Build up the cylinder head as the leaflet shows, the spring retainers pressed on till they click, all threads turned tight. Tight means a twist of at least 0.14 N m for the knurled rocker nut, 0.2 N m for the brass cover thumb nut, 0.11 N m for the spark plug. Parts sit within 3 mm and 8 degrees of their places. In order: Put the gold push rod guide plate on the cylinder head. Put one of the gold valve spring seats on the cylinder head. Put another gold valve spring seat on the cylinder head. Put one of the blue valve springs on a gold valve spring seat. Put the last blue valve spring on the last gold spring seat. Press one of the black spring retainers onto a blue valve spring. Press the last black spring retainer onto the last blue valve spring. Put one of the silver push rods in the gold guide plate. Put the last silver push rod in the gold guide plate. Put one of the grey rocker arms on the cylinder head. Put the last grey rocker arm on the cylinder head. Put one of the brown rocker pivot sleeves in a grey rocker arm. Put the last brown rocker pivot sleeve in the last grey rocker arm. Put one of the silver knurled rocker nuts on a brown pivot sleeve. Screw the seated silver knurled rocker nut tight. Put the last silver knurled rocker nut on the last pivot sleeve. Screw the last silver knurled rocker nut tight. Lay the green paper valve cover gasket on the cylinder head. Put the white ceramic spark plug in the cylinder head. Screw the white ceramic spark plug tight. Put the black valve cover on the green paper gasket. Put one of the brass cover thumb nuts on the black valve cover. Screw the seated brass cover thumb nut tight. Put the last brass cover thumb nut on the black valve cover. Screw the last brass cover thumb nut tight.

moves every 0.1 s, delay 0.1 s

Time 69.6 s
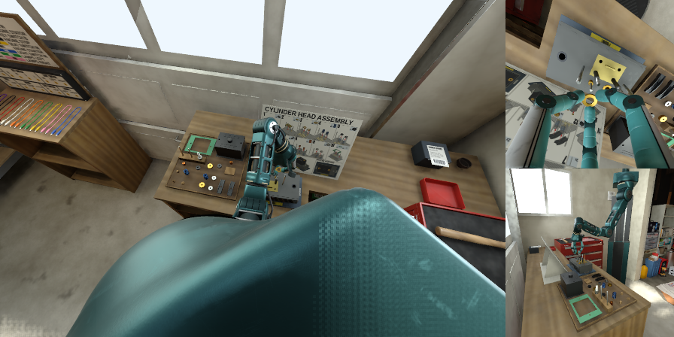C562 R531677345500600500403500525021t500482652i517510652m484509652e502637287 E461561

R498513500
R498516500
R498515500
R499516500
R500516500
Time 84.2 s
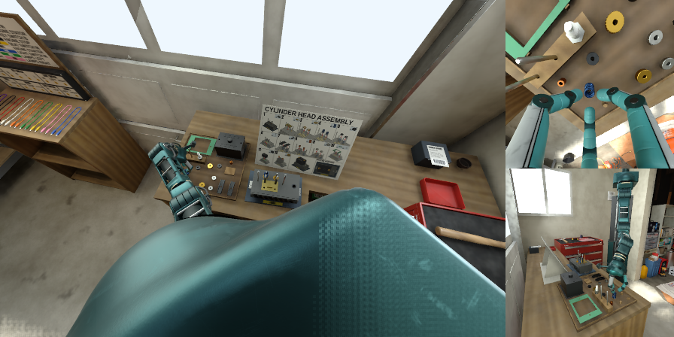C562 R421702359500600499513499401028t500478653i519511652m481511653e462628290 E461561

R500517499
R500510500
R500504500
hold
hold
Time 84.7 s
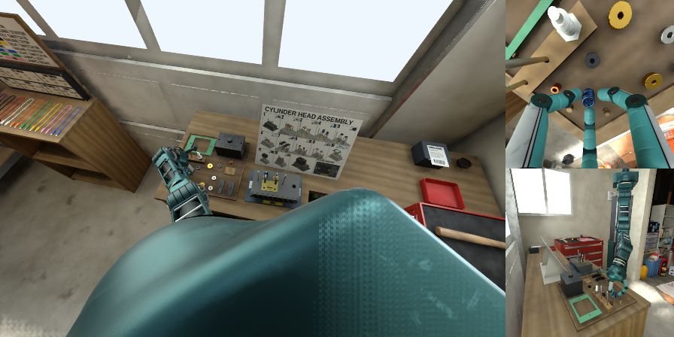C562 R421707358500600499513499401030t500476653i520511652m480512653e460625292 E461561

hold
Rt500505500i496498500m505497500
hold
Rt500505500i496498500
Rt500505500i496498500m505497500
Rt500501500i496498500m505497500
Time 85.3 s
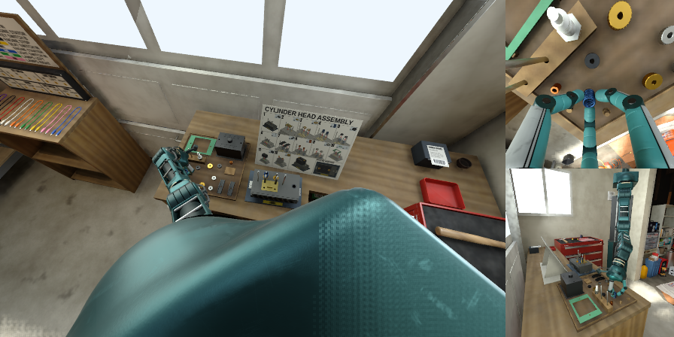C562 R421707358500600499513499401021t500481653i516509652m484509653e460626292 E461561

Ri496498500m505497500
Rt500502499i499500500m502499499
Rt500507498i496497498m505497497
R500495500t500508497i495497497m506497496
R501487500500502500500i494496497
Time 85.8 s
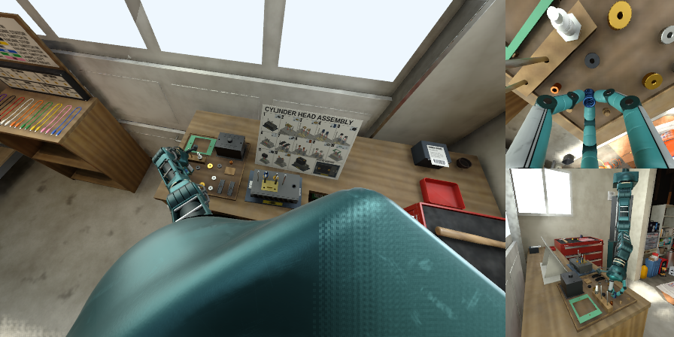C562 R421707358500600499513499401017t500482653i514508653m487508653e460626292 E461561

R506482499500507500500
R515484498500515500500t500506498
R528486496500523500500
R539486495500528500500
R547486495500530500500
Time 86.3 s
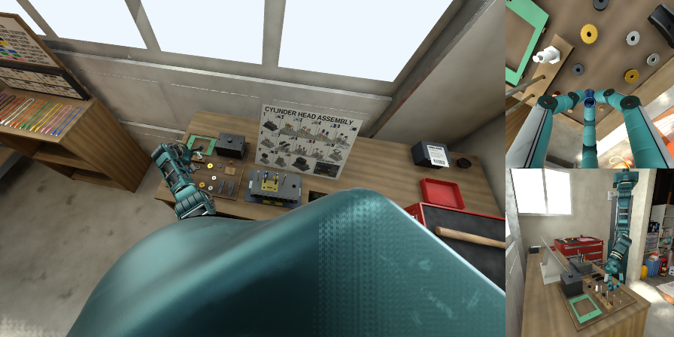C562 R430699357500600500487500401016t500483653i514508653m487508652e464631287 E461561

R550486496500530499500
R552485497499529499500
R552484499499528499500
R552483501499527499500
R552482502499526499500
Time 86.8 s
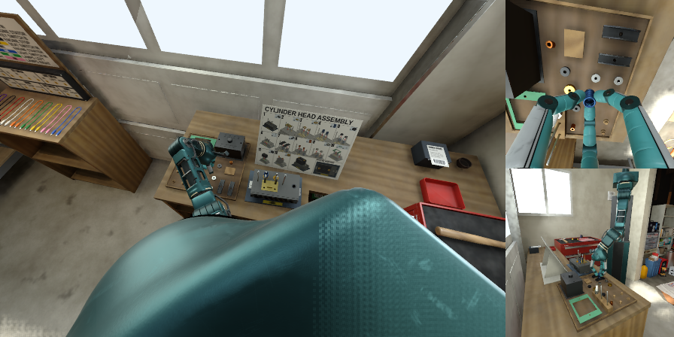C562 R456691356499600500439500421016t500483653i514508653m487508652e474637283 E461561

R553482504500526499500
R554481506500525499500
R554481506499524499500
R555481504499523499500
R556484501500523499500
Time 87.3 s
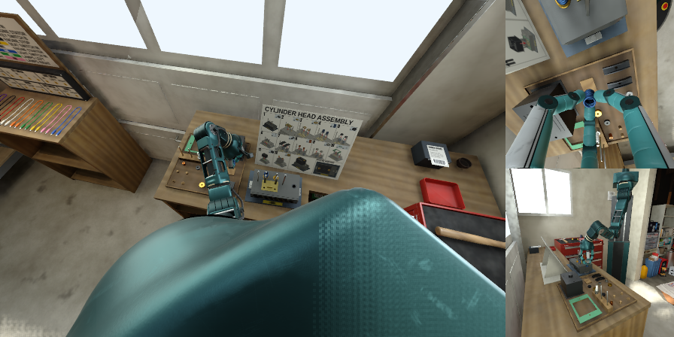C562 R484682358499600500410499456016t500483653i514508653m487508652e483637287 E461561

R556487497500523500500
R555490491500522500500
R555494486499521499500
R553498481499521499500
R551501478500521499500
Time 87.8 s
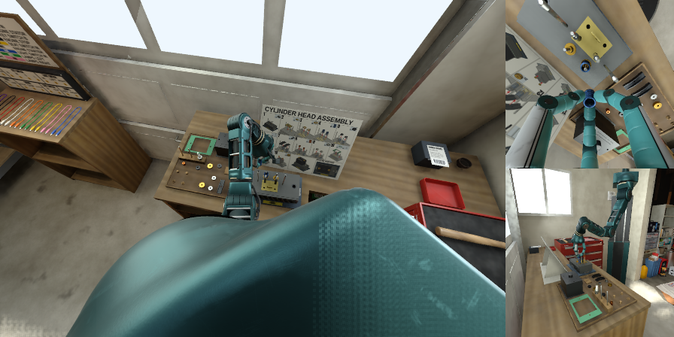C562 R513676354499600500400499495016t500483653i514508653m487508652e494636289 E461561

R542502479500520499500
R529503484500517499500t500506497i494495496m505497498
R516502491499511499500i494495496
R506501497499505500500i494495497
Rt500505498i496496498m504497498
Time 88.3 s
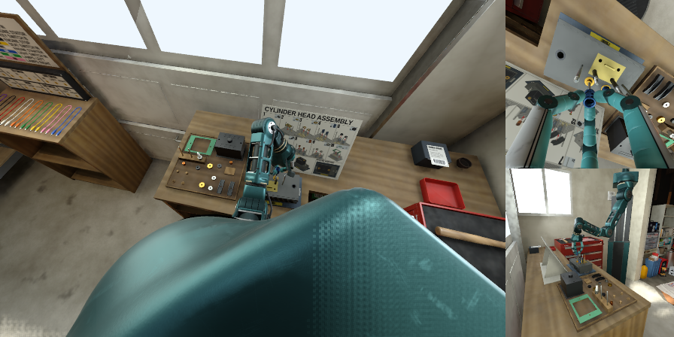C562 R530677345500600500403500523016t500483653i514508652m486508653e502637287 E461561

R499500500i496497498m504497498
Ri496496498m504497498
Ri496496498m504497498
Ri496496498m504497498
hold
hold
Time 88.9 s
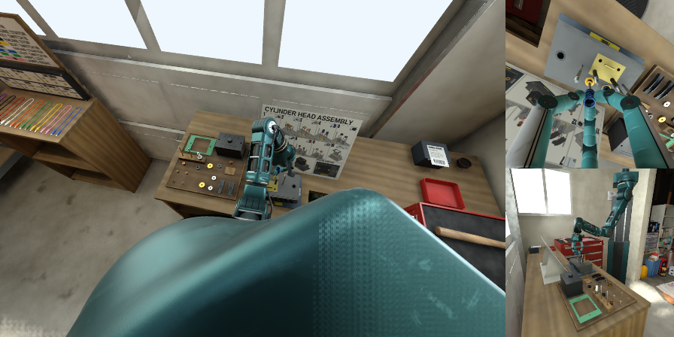C562 R530677345500600500403500524016t500483653i514508652m486508653e502637287 E461561

R499506500
R499512500
R500514500
R500514500
R500518500
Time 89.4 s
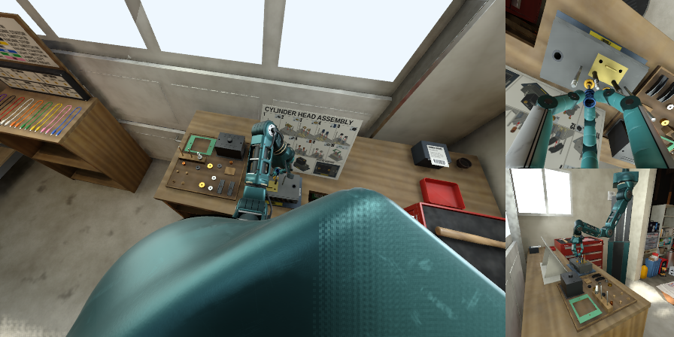C562 R529682346500600499403500524016t500483653i514508652m486508653e502638286 E461561

R500521500
R500519500
R500515500
R500508500i496496497m503497498
R500503500i496496497
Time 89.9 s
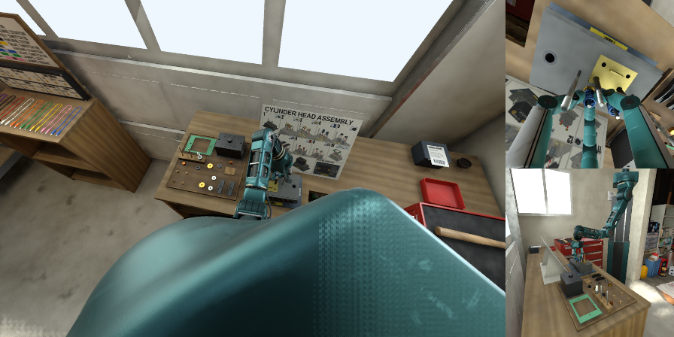C562 R529691346500600499403500524016t500483653i514508652m486508653e502638285 E461561

Ri496496498
Ri496496498
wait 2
Rt500502499i498498499m502499499
Rt500501500i499500500m500500501
Rt500499500i501501500m499501500
Rt500498500i502501500m498501500
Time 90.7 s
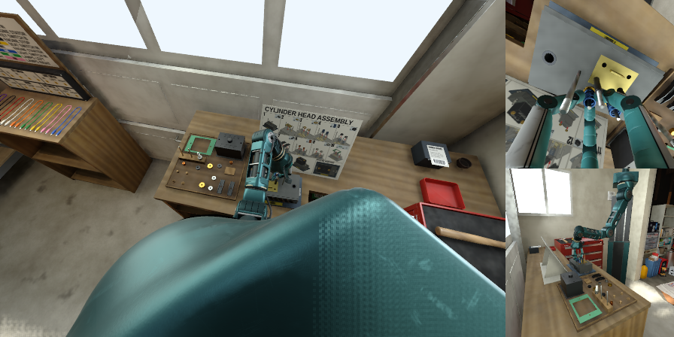C562 R530691346500600500403500524017t500482653i515508652m486508653e502638285 E461561

Rt500497500i502501500
Rt500497500i503502500m497502500
Rt500497500m496502500
hold
Rt500499499
Rt500500499
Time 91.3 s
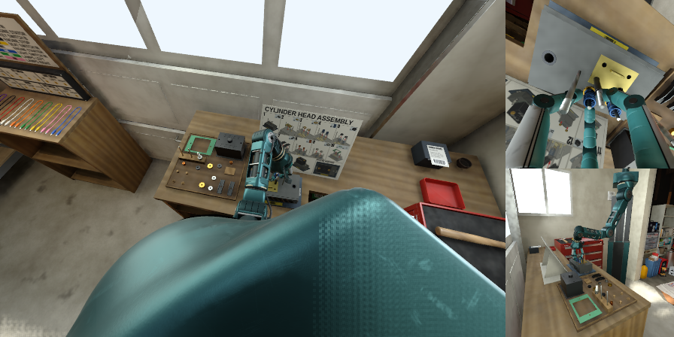C562 R530691346500600499403500524027t500478653i518511652m482511653e502638285 E461561

R500495500
R500487500
R500479500
R500475500500501500500
R500475500500500500500
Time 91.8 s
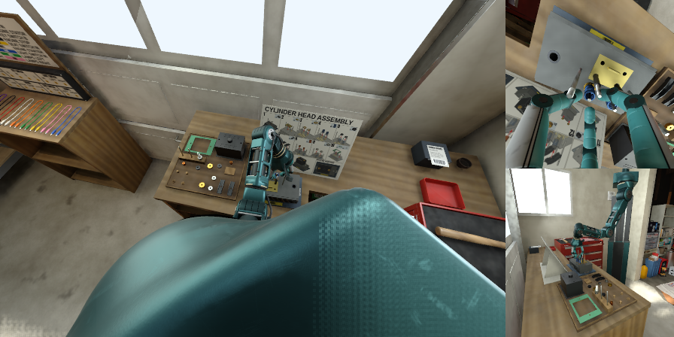C562 R530685345500600500403500524027t500478652i519511652m481511653e502638285 E461561

R499475501500498500500
R493480505500493500500
R482487511500486500500
R469492517500481500500
R459492523500479500500
